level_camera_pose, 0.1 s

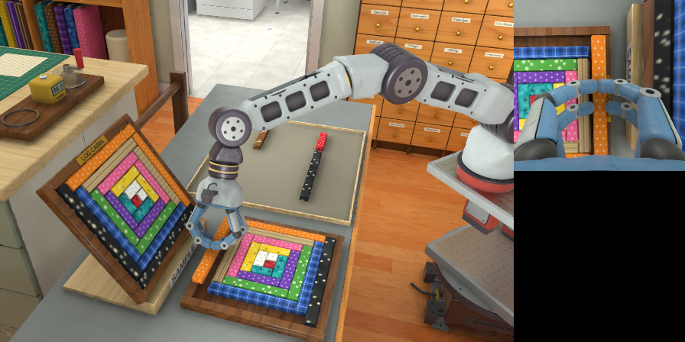R -79 702 723, -13 90 -42, -96 -1 28, 0, tips 18 -9 130, 18 4 130, -18 16 131, -18 -16 131. Base. Camera 758, 1 58 82, 100 -2 0
R480676431487590458404499528000t500500500i500500500m500500500r500500500 B500500500

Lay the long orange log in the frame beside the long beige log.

R481677431487590459404499528000t500501499i500498499m500496498r500504498
